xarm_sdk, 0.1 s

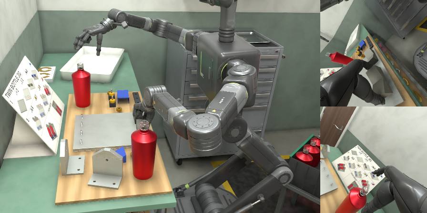R 573 -282 288, 36 22 -91, 79 45 42, 96, tips 15 -12 123, 24 104 125, 6 106 126, -10 41 67, -21 39 59. L 360 67 71, 20 -1 -98, -1 100 -2, 88, tips 16 4 125, 24 -102 125, 6 -96 126, -10 -43 55, -22 -42 50. Base. Camera 545 1196 762, -19 -87 -46, -98 19 5
right.set_servo_cartesian([572.6, -282.1, 287.8, 155.1, -0.4, 119.9])
right.set_gripper_position(850)
right.move_thumb(14.6, -12.5, 122.9)
right.move_index(23.7, 104.3, 124.8)
right.move_middle(6.0, 106.2, 125.6)
right.move_ring(-9.9, 40.6, 66.5)
right.move_little(-21.3, 39.1, 59.3)
left.set_servo_cartesian([359.5, 66.7, 70.9, -179.0, 11.5, -179.4])
left.set_gripper_position(781)
left.move_thumb(15.8, 3.9, 124.7)
left.move_index(24.0, -102.4, 125.5)
left.move_middle(6.2, -96.2, 125.6)
left.move_ring(-10.1, -42.6, 55.5)
left.move_little(-22.0, -41.6, 50.5)
base.move(0.0, 0.0, 0.0)

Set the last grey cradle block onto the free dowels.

right.set_servo_cartesian([572.5, -282.1, 287.8, 155.1, -0.3, 119.9])
right.set_gripper_position(849)
right.move_thumb(14.7, -12.6, 123.4)
right.move_index(23.9, 106.1, 123.9)
right.move_middle(5.9, 106.4, 125.6)
right.move_ring(-9.9, 40.7, 65.9)
right.move_little(-21.0, 39.1, 59.3)
left.set_servo_cartesian([359.3, 66.8, 67.9, -179.0, 11.5, -179.4])
left.set_gripper_position(645)
left.move_thumb(16.9, -25.7, 125.8)
left.move_index(23.3, -88.5, 128.8)
left.move_middle(5.9, -80.0, 124.5)
left.move_ring(-10.6, -42.0, 56.0)
left.move_little(-21.4, -41.1, 50.9)
